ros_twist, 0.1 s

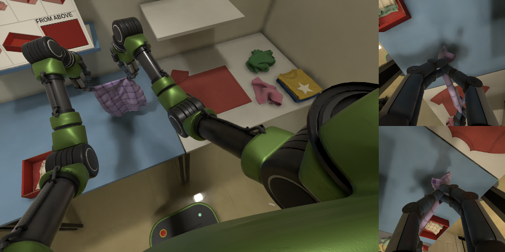R 747 -35 266, -1 0 -100, -83 -56 1, 0, tips 0 -7 145, 12 4 147, -12 3 146. L 746 146 267, -1 0 -100, 89 -45 -1, 0, tips 0 7 144, 12 0 145, -12 0 145. Base. Camera 96 -27 842, 46 -21 -86, -41 -91 0

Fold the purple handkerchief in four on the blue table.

right_twist: {linear: {x: 0.007, y: -0.003, z: 0.000}, angular: {x: 0.00, y: 0.00, z: 0.00}}
right_gripper: {position: 0.000}
right_thumb: {thumb_x: 0.000, thumb_y: 0.000, thumb_z: 0.000}
right_index: {index_x: 0.000, index_y: 0.000, index_z: 0.000}
right_middle: {middle_x: 0.000, middle_y: 0.000, middle_z: 0.000}
left_twist: {linear: {x: 0.007, y: -0.002, z: 0.001}, angular: {x: 0.00, y: 0.00, z: 0.00}}
left_gripper: {position: 0.000}
left_thumb: {thumb_x: 0.000, thumb_y: 0.000, thumb_z: 0.000}
left_index: {index_x: 0.000, index_y: 0.000, index_z: 0.000}
left_middle: {middle_x: 0.000, middle_y: 0.000, middle_z: 0.000}
cmd_vel: {linear: {x: -0.010, y: 0.000}, angular: {z: 0.00}}
